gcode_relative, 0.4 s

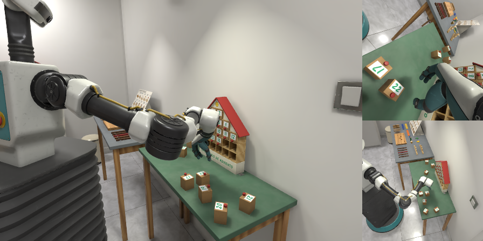R 445 -473 114, 19 -26 -95, 49 86 -14, 48, tips 15 15 124, 24 79 125, 7 78 125, -10 40 66, -22 39 60. Base. Camera -379 -737 506, 88 40 -24, 41 -91 -2

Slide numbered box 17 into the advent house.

G91 G1 X0.9 Y-0.7 Z-0.9 A0.0 B0.0 C0.0 S48.2
M100 (base) 61.9 87.4 -8.4
